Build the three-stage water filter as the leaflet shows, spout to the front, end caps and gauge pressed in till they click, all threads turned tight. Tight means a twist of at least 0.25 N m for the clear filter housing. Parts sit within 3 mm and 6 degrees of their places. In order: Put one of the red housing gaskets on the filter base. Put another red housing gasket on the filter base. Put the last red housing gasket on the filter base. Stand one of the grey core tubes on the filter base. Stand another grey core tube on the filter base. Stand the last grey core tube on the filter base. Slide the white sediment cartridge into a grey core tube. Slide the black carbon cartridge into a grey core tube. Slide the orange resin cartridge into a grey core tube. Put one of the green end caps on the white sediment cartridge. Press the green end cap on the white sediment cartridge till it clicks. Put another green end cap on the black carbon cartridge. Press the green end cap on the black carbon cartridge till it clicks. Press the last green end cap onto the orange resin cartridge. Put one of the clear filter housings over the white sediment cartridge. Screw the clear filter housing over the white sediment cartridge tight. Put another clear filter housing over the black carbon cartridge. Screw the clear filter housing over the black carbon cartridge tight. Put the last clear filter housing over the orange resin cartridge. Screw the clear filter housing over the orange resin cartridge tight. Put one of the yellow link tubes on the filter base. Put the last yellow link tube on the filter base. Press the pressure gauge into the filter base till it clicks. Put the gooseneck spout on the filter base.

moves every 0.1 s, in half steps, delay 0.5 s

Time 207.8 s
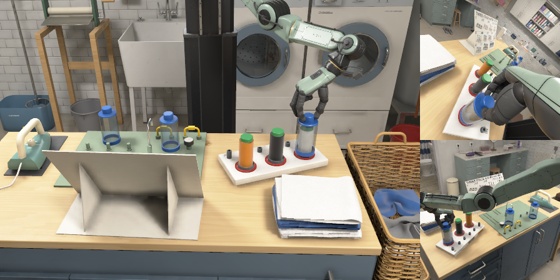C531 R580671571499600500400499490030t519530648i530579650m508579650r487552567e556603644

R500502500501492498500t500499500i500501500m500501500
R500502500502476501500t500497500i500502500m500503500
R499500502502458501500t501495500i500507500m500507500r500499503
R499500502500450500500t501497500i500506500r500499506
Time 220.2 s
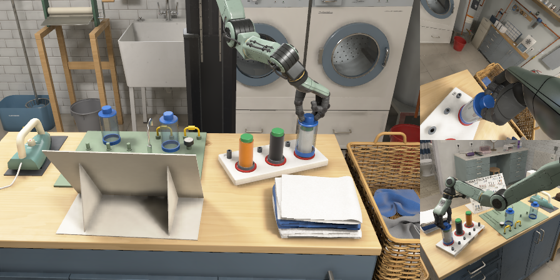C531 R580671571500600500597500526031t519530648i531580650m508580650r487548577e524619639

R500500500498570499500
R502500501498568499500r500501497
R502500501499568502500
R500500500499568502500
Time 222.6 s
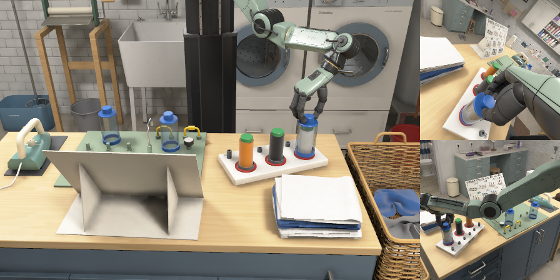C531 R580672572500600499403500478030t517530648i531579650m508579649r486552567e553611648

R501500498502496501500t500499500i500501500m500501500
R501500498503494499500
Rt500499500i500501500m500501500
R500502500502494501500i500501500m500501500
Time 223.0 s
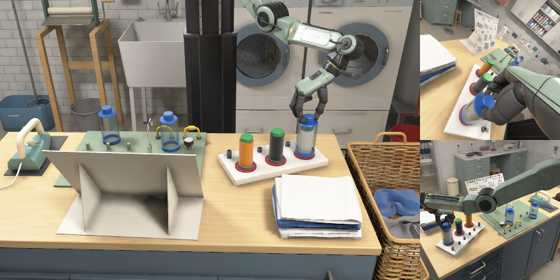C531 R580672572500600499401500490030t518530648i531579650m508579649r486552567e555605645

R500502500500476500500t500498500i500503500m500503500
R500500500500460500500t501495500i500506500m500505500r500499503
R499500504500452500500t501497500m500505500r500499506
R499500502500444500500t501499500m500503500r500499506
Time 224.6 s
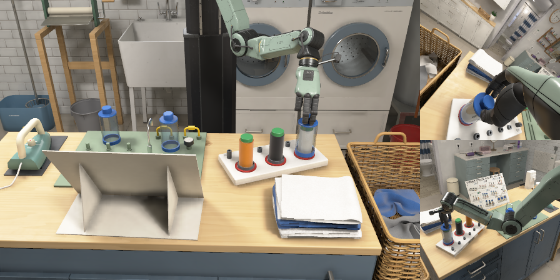C531 R580671572499600500484500401042t519526648i531587650m508587650r487549579e532636667

R499500497501432498500
R501502498501432498500
R500502500503432499500
R500500500503430499500
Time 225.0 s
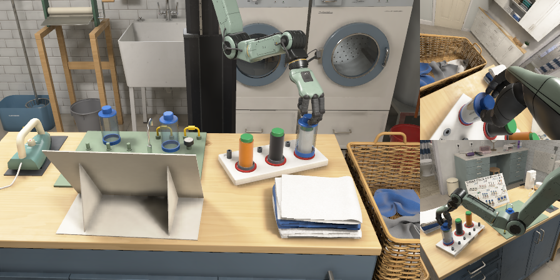C531 R580672572499600500536500407042t519526648i531587650m508587650r487549579e524640669

R500500500503430499500
R500500500503428499500
R500498500504424499500
R500498500504422499500
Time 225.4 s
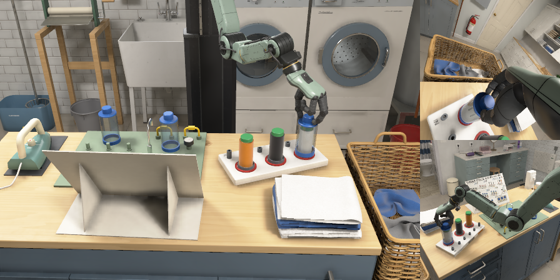C531 R580672571499600499578500437042t519526648i531587650m508587650r487549579e520638664

R500498500503430499500
R500498500503438499500
R500498500502448501500
R499498502502470501500
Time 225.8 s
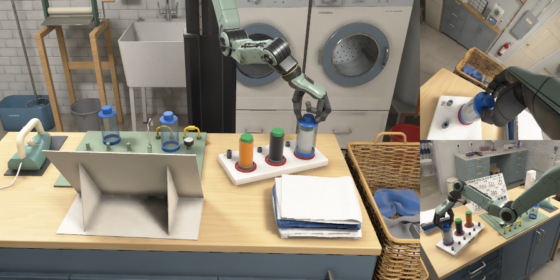C531 R580672571499600499599501487042t519526648i531587650m508587650r487549579e520631652

R499498502
hold
R500498500500500500500
hold
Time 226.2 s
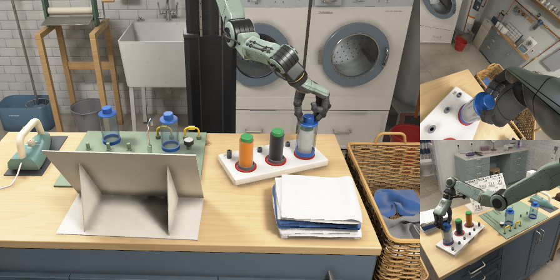C531 R580672571500600499593500538042t519526648i531587650m508587650r487549579e524618638

hold
hold
hold
R499500502500502500500t501503500i500496500m500497500
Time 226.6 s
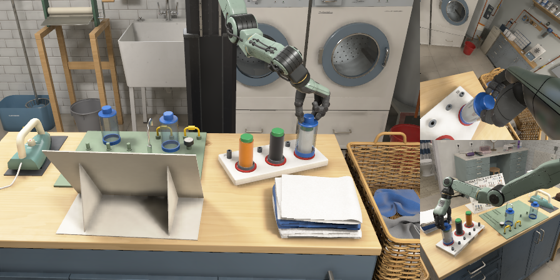C531 R580672572500600500589500545042t519526648i531587650m508587650r487549579e526612634

R500500500500504500500t501504500i500495500m500496500
Rt500504500i500495500m500496500
R498500499500504500500t500504500i500495500m500496500
Rt500498500i500495500m500496500
R500500500500508500500t500498500i500499500m500496500
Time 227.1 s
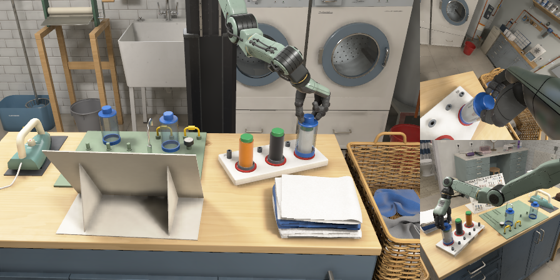C531 R580672571500600500589500545042t519526648i531587650m508587650r487549579e526612634

R500500500500528500500t500503500i500498500m500499500
R498500499500548500500t501509499i499496499m500498499r500500498
R498500499500562500500t501514497i499493498m500496498r500500496
R500500500500572500500t502514497i499492498m500494498
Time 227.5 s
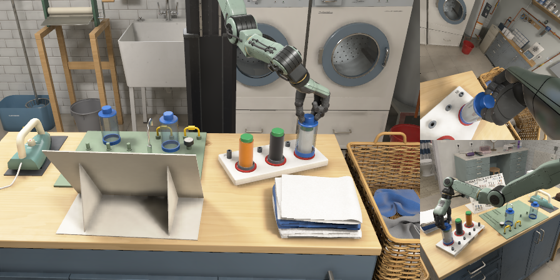C531 R580672572500600500590500543033t519529649i531581650m508582650r487549579e526613634

R499500502498576499500t502514497i499490498m500493498r500500497
R500500500498574499500r500500497
R502500501500572500500r500500497
R502500501500572500500r500501497
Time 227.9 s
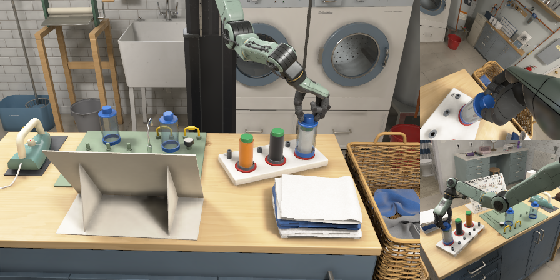C531 R580672571500600500598500518031t519530649i531580650m508580650r487549578e523620640

R500500500498570499500t503514497r500501497
R500500500497568501500
R502500501499568502500r500501497
R502500501499568502500
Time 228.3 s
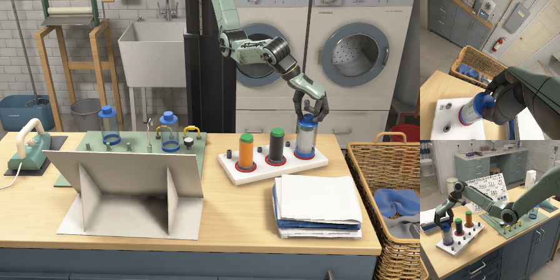C531 R580672571500600501593500462030t518531648i532579650m508579649r487549574e520633654

R502500501499568502500
R502500501500568500500m500495498r500501499
R502500501500568500500
R502500501499570502500
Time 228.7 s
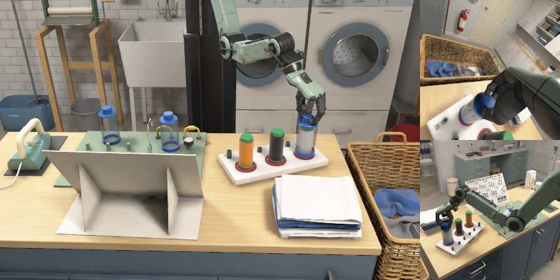C531 R580672571500600500560500420030t519530649i532579650m508579650r487550570e520639665

R503500499501570503500
R503500499501572503500
R503500499501576503500
R503500499501578503500
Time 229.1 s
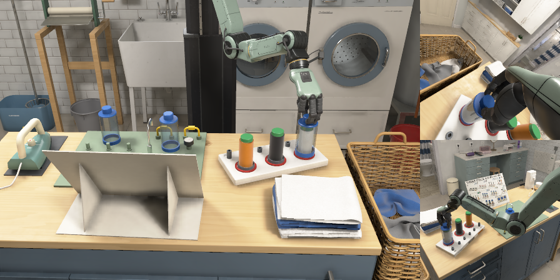C531 R580672572501600500512500401030t519530649i532579650m508579650r487551568e525640669

R503500499501574503500t505515497
R503500499501570503500
R501500498502568501500
R501500498502562501500
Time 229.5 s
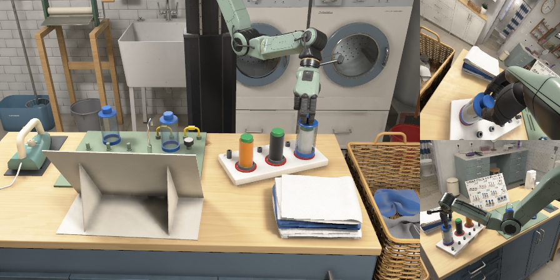C531 R580672572501600500459500409030t518530649i532579650m508579649r487552568e533636667

R503500497502552501500
R501500496502546501500
R501500498502544501500
R501500498502530501500
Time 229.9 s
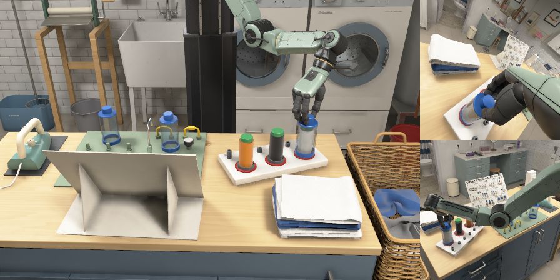C531 R580672572500600499417500445030t518530649i532579650m508579649r487552568e545625658

hold
R501500498503502499500
hold
Rt505512498i498493498m500495499
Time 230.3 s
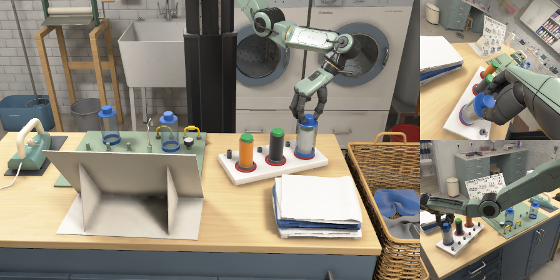C531 R580672572500600499402500481030t518530649i532579650m508579649r487552568e553611648

R501500498502498501500t502505499i499497499m500498499
R501500498502496501500t500499500i501500500m500501500
Ri501500500
R501500498502496501500i500501500m500501500
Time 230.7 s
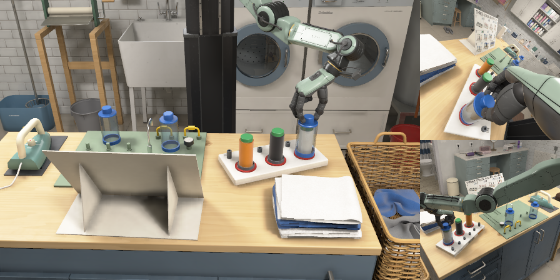C531 R580672572500600499400500490030t518530649i532579650m508579649r487552568e555605644

R501500498502496501500t500499500m500501500
R500500500501494498500t501498500i500503500m500502500
R500500500501480498500t501494500i500506500m500506500r500499502
R499500502500462500500t501496500i499506500m500506500r500498506
R499500502499454502500t501499500m500503500r500497508
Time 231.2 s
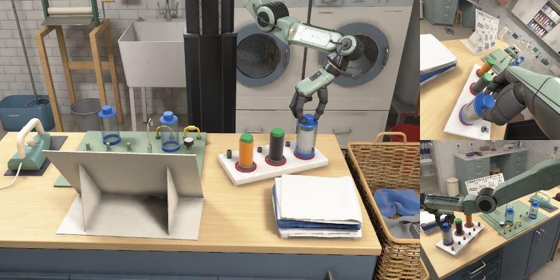C531 R580672572500600499401500489033t518529649i532580651m508581650r487552568e555605645

R497502501499448502500i499501499r500498508
R499502502500438500500m500499500r500499506
R499502502500434500500
R499500502500430500500t500501500
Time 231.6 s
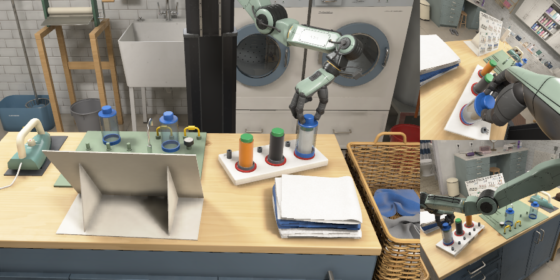C531 R580672571501600500402501481039t518526649i532584651m508584650r487551568e553609647

R500500500500426500500
R498500499498424499500
R498502499499426497500
R500502500501428498500
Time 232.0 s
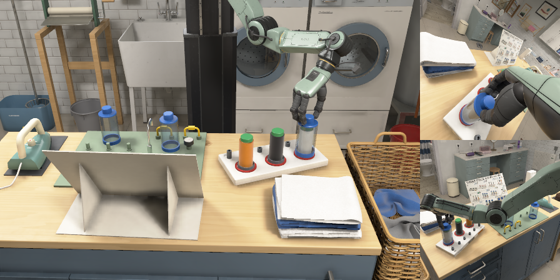C531 R580672571500600500418500443043t519525649i531587650m508587650r487548578e546623656

R500500500500428500500
R500500500499430497500
R500502500501432498500
R498502499501432498500
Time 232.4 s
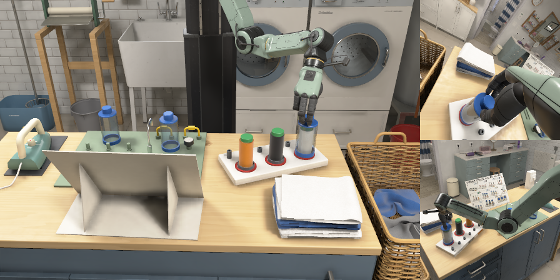C531 R580672571499600500460500408042t519526649i531587650m508587650r487548579e535634666

R498500499501432498500
R500500500501432498500
R501502498503432499500
R501502498503432499500
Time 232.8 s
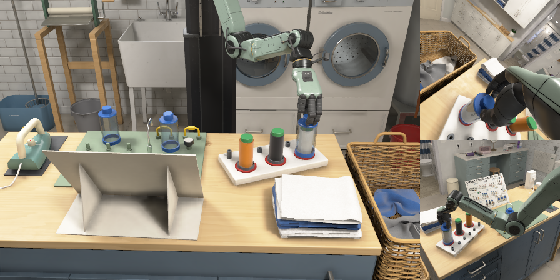C531 R580672571499600500514500401042t519526649i531587650m508587650r487548579e526639669

R501500498503432499500
R500500500503432499500
R500500500503428499500
R500500500503424499500
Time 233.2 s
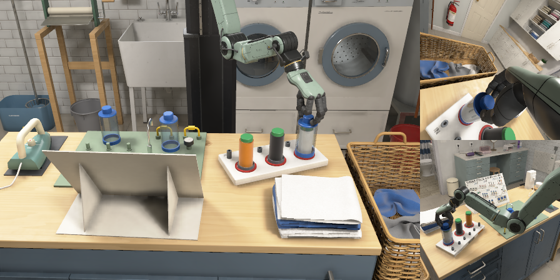C531 R580672572499600499562500421042t519526649i531587650m508587650r487548579e521639666

R501498498503424499500
R500498500504430499500
R500498500504436501500
R499498502502446501500
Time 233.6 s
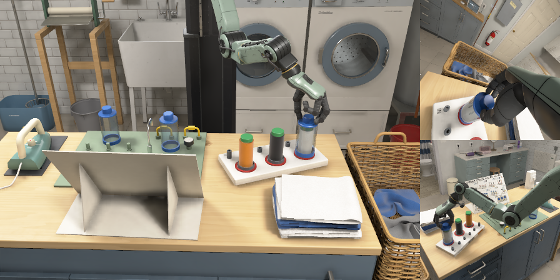C531 R580672571499600499593500463042t519526649i531587650m508587650r487548579e520634657

R499498502500468500500
hold
R500498500502500501500
hold
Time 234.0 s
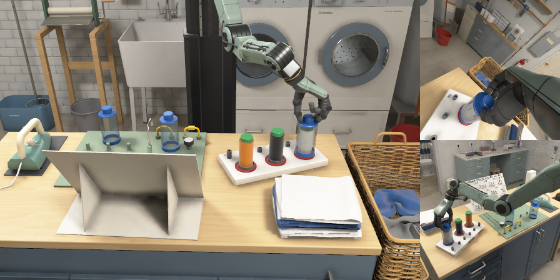C531 R580672571500600499598500518042t519526649i531587650m508587650r487548579e523622642

hold
hold
Ri500501500
R499500502500502500500t500504500i500497500m500496500
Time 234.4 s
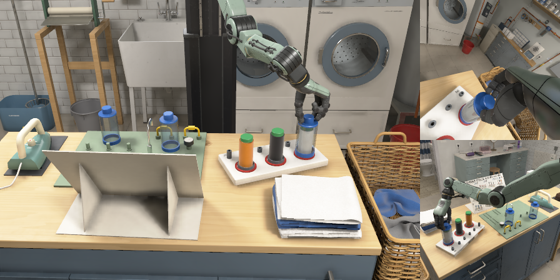C531 R580672572500600499590500543042t519526649i531587650m508587650r487548579e526614635

Rt500505500i500496500m500495500
R498500499500504500500t500505500m500495500
Rt500499500i500496500m500495500
R500500500500504500500i500496500m500495500
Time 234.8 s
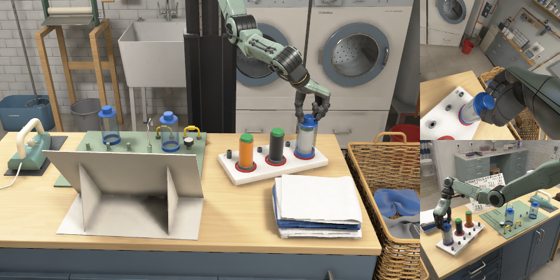C531 R580672571500600500590500543042t519526649i531587650m508587650r487548579e526613634

R500500500500508500500m500500499
R500500500500528500500t500503499i500501500m500499499
R498500499500550500500t501508499i500499500m500497499r500500499
R497500501500564500500t501511498i499497499m500495499r500500496
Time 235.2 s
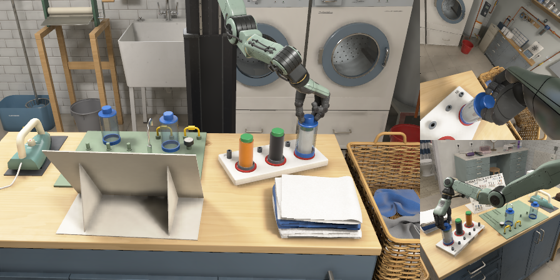C531 R580672572500600500591500541034t519529649i531584650m508582650r487548579e525614635

R499500502498572499500t502512498i499495499m500493498
R501500503498576499500t502512497i499494498m500492497r500500496
R501500503500574500500r500500497
R501500503500572500500r500500497
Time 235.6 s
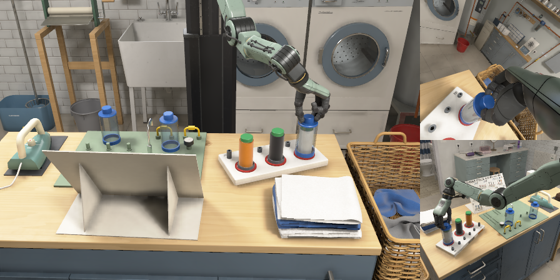C531 R580672571500600500595500531034t519528649i531581650m508581649r487548579e524617638

R501500503498570499500r500501497
R501500503498570499500r500501497
R502500501500568500500
R502500501499568502500t503512498r500501497
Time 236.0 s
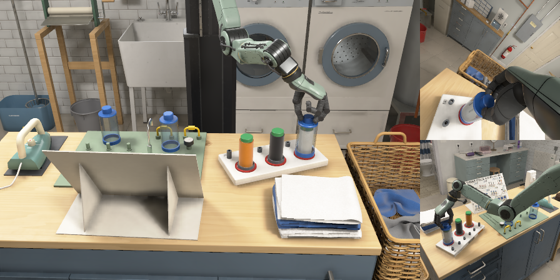C531 R580672571500600500598500479030t519531648i531581650m508580650r487548575e520631652

R502500501499568502500
R504500501497568501500
R504500501497568501500i499495499r500502499
R504500499500568500500
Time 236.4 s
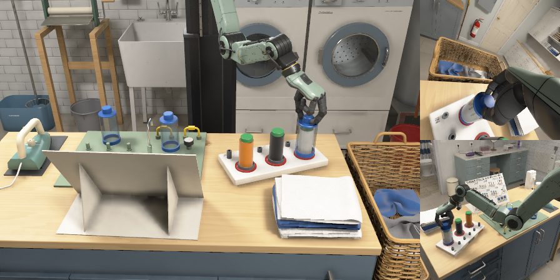C531 R580672571500600500573500431030t519531648i531581649m508579649r487549571e520638664

R504500499500570500500
R503500499499572502500
R503500499499574502500
R503500499501578503500
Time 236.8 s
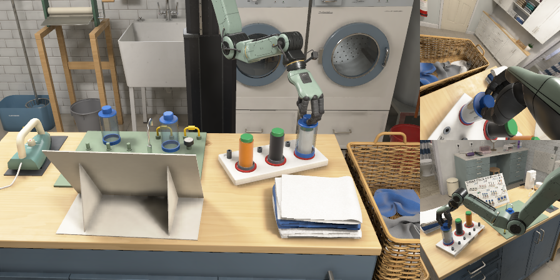C531 R580672572500600500529500404030t519531648i531581649m508579649r487550568e524640669

R503500497501578503500
R503500497501574503500
R503500497501570503500
R503500497499566502500
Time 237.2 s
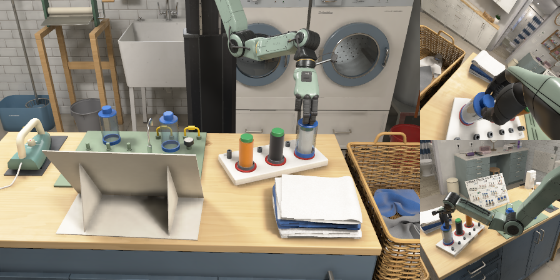C531 R580672572501600500476500403030t519531648i530581649m508579649r487552567e531637668

R503500497500558500500
R501500496502550501500
R501500496502546501500
R501500496502542501500
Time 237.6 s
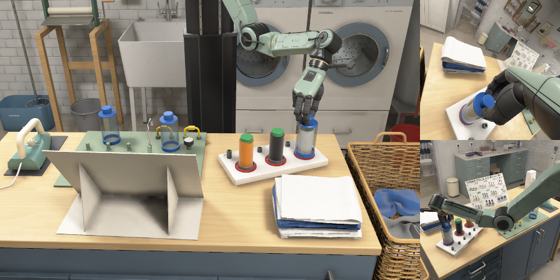C531 R580672572501600500427501432030t518530648i530580649m508579649r487552567e543627660

R501500496502526501500
Rt505513497
hold
hold
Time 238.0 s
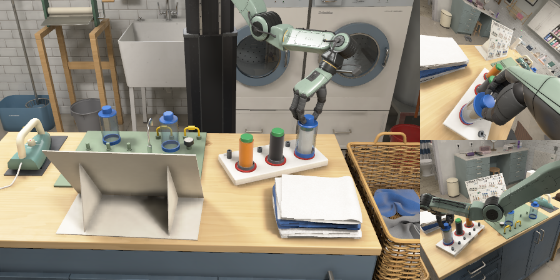C531 R580672572501600500405501470030t518531648i530580649m508579649r487552567e551614650

Rt503506499i500498500m500496499
R499500496500498500500t499500500i500499500m500499500
R499500497500496500500t500499500i500501500m500501500
R501500498500494500500
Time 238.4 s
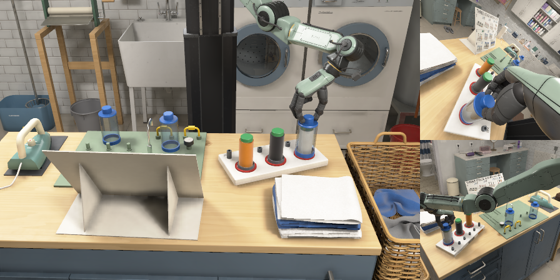C531 R580672572500600500400500490030t517531648i530581649m508579649r487552567e555604644

Rt501500500i500501500m500501500
R501500498502494501500t500499500i500502500m500501500
R500500500500476500500t500497500i500503500m500504500
R500500500500460500500t500496500i500502500
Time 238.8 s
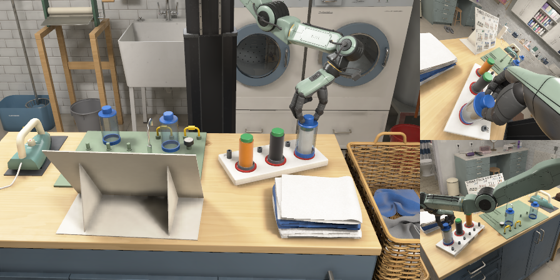C531 R580672572501600500401500490031t517530648i531581650m508580650r487552567e555605644

R499500504499452502500t500498500
R499500502499444502500t501499500i500501500m500502500r500498505
R499502502500438500500t502500500i500502500r500499506
R500502500500434500500r500499506
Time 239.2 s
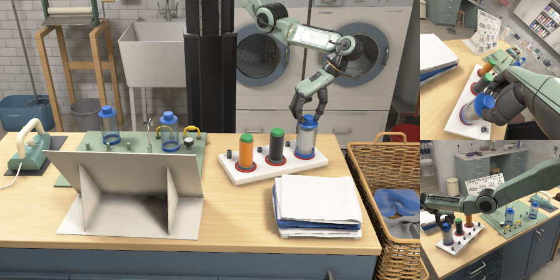C531 R580672571500600500401500486034t517528648i531582650m508582650r487552567e554606645

R497502501498430499500r500499506
R497500501498426499500r500498505
R497500501500424500500r500499504
R500500500500424500500
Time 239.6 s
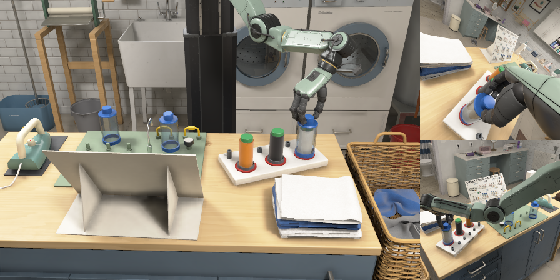C531 R580672571500600500412500452040t517525648i531585650m508586650r487551569e548620654

R500502500499426497500
R500502500499428497500r500500501
R500500500501430498500
R500500500501432498500
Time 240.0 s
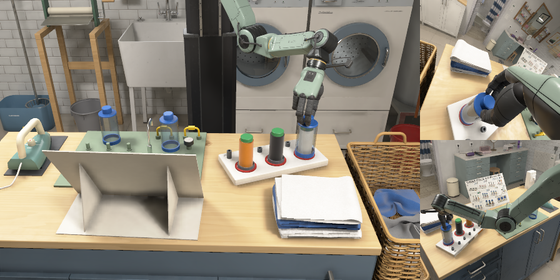C531 R580672571500600500449500414042t519526648i531586650m508586650r487549577e538632664

R498502499501434498500
R498502499501434498500
R501500498501432498500
R501500498503432499500
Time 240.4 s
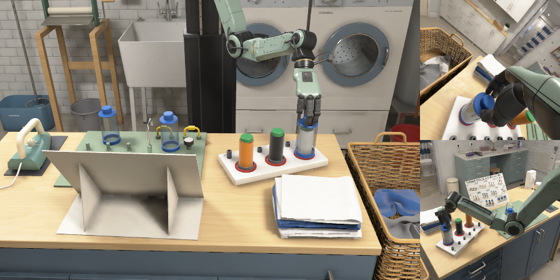C531 R580672572499600500504500400042t519526648i531586650m508586650r487549579e527639669

R500500500503432499500
R500502500503430499500
R500500500503430499500
R500500500503428499500
